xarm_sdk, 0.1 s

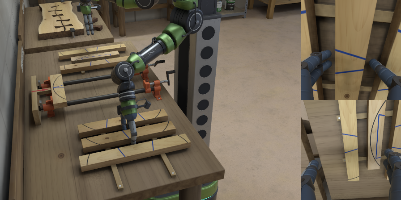R 321 -483 168, 0 0 -100, 0 100 0, 126, tips 0 -75 146, 12 74 147, -12 74 147. L 318 384 34, 0 0 -100, 2 100 0, 76, tips 0 46 146, 12 -47 147, -12 -46 147. Base. Camera 546 1368 799, -26 -81 -52, -95 31 -2
right.set_servo_cartesian([321.5, -482.7, 168.1, 179.9, 0.0, -180.0])
right.set_gripper_position(850)
right.move_thumb(0.0, -74.9, 145.6)
right.move_index(11.5, 73.7, 146.7)
right.move_middle(-11.5, 73.7, 146.7)
left.set_servo_cartesian([317.6, 383.8, 34.0, -180.0, 0.2, 179.1])
left.set_gripper_position(510)
left.move_thumb(0.0, 46.2, 145.6)
left.move_index(11.5, -46.6, 146.9)
left.move_middle(-11.5, -46.5, 146.9)
base.move(0.0, 0.0, 0.0)

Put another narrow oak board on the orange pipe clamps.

right.set_servo_cartesian([321.6, -482.8, 168.0, 179.9, 0.1, -180.0])
right.move_index(11.5, 73.6, 146.8)
right.move_middle(-11.5, 73.6, 146.8)
left.set_servo_cartesian([317.6, 383.1, 31.5, -180.0, 0.3, 179.0])
left.set_gripper_position(374)
left.move_thumb(0.0, 34.2, 145.6)
left.move_index(11.5, -35.6, 146.9)
left.move_middle(-11.5, -35.5, 146.9)
base.move(0.1, -0.1, 0.0)
